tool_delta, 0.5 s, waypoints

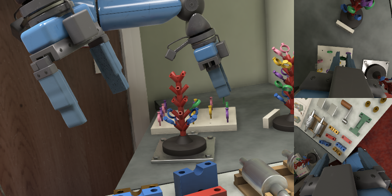R -84 137 582, 34 94 -1, -51 18 -84, 94. L 162 258 1049, 30 95 -5, -26 3 -96, 22. Base. Camera 350, -3 24 97, 99 11 0

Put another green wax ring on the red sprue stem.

R500500500 L515613438502476563499 B500499500
